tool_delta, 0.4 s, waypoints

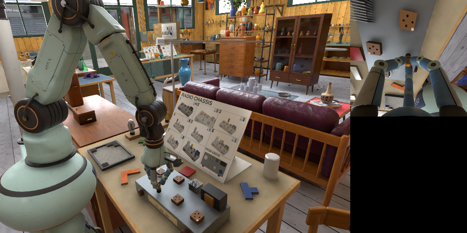R -82 475 573, -1 100 0, -93 -1 -37, 10, tips 0 -14 146, 10 6 146, -12 7 147. Base. Camera 565, -2 38 92, 100 5 0

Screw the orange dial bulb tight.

R501500499500500499508t500497500i503502500m497502500 B500500500
